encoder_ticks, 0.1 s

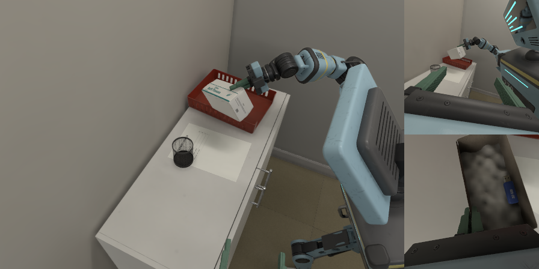R joints 100 107 -54 124 90 -40 120, 474 -469 276, 89 15 -44, -46 17 -87, 4. L joints 83 36 -16 100 -48 81 -41, 461 153 329, -20 -98 -6, -98 20 -5, 110. Torso joints 399. Camera 581 369 978, 1 -65 -76, -100 -3 1
3189,3262,1432,3458,3076,1589,3418,4,2988,2457,1861,3184,1501,2966,1580,110,399

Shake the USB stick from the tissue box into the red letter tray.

3216,3315,1349,3403,3142,1683,3375,0,2991,2457,1861,3184,1501,2966,1582,110,398
